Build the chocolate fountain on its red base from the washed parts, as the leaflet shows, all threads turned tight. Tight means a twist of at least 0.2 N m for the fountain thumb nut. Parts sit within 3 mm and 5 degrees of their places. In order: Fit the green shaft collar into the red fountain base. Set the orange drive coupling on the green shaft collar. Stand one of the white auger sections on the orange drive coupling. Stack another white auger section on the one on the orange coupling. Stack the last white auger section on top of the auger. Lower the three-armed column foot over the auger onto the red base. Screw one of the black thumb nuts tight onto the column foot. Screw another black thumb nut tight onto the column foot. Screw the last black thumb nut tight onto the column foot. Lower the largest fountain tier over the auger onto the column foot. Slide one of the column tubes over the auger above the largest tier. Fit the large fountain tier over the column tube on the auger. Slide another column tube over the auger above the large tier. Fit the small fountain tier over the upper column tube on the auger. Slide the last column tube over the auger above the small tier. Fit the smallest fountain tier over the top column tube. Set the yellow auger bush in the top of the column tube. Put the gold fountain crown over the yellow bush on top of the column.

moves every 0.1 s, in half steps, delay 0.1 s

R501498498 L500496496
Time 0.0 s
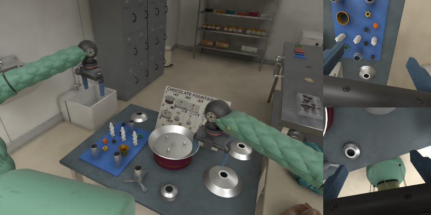C533 R553656401500600500583500444110e637617308 L419633489500600500417500556110e323612413

B500503502
B501510506
L498498499 B503518510
B504527515
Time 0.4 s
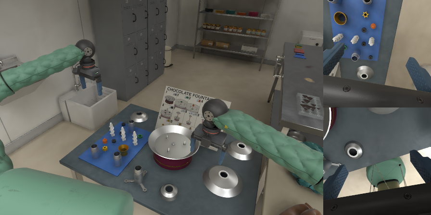C533 R547656405500600500584500445110e633617315 L412633491500600500416500554110e317613414

B505535520
R497496497 B506542525
B506546527
B507550529
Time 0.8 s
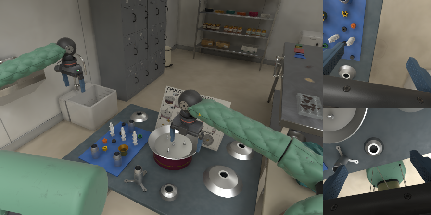C533 R524656423500600500588500452110e616617339 L382633500500600500412500548110e294613415

B507550529
B506549529
B506545527
B506541524
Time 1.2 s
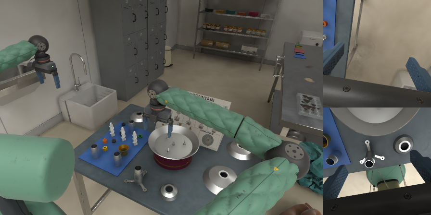C533 R494656442500600500591500459110e594617366 L347633506500600500409500541110e266612414

B505534520
B503527516
B502517510
B501507504
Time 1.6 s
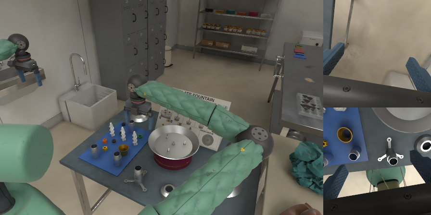C533 R478656451500600500593500463110e582617378 L328634509500600500407500536110e253612413

hold
hold
hold
hold
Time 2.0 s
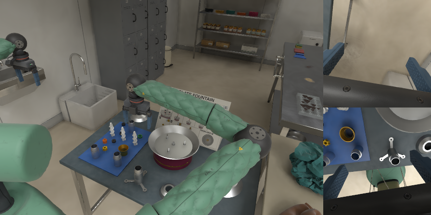C533 R477656452500600500593500464110e580617381 L327633508500600500407500536110e250612413

hold
hold
hold
R514498489 L517504496500500500460e511498516
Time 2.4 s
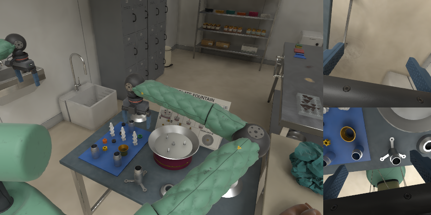C533 R477656452500600500593500464110e580617381 L326633508500600500407500536110e250612413

R529498480 L532514497500498500460e514504523
R552498466 L563526495500498500460e525490533
R574498450 L592534494500498500460e539468541
R591500437 L612536494500496500480e549456548
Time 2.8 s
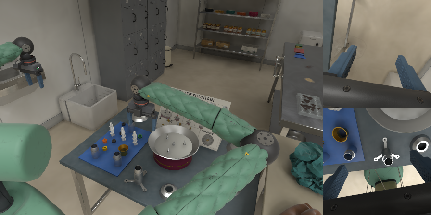C533 R488656445500600500593500464110e588619370 L340640508500600499406500535066e255610419

R600500430 L623536493502494501500e559452554
R603498429 L627538494501494498500e568450558
R600498430 L624538495501494498500e574454561
R600498430 L622540495501494498500e583458565
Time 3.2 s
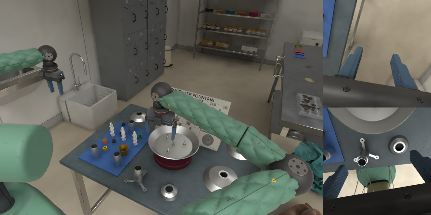C533 R507657432500600500593500464110e598622352 L363647508499600500405500531050e264602426

R606500428 L627544494501494498500e591458566
R603500429 L624542495501494498500e594466565
R603500429 L624542495500494500500e600470566
R602500431 L622544495500494500500e605476564
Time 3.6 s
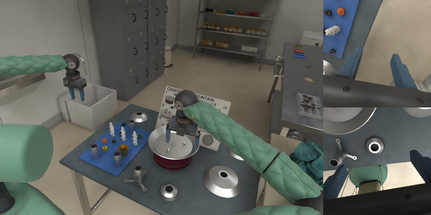C533 R533657415500600500593500464110e608629318 L395659507499600500403499526050e286592442

R605500430 L624548495501492498500e612482564
R600498432 L622550496501492498500e613488560
R587498440 L617550497501494498500e615496557
R573498449 L617554497501494498500e618504554
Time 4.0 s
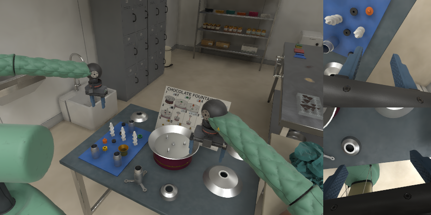C533 R555658401499600500593501464110e610635292 L422670506499600500402499521050e310588454

R557498459 L617556497501494498500e622510551
R538496473 L615560496501494498500e623518549
R520496485 L610562498503494499500e620524544
R506496492 L609568500503494499500e624532541
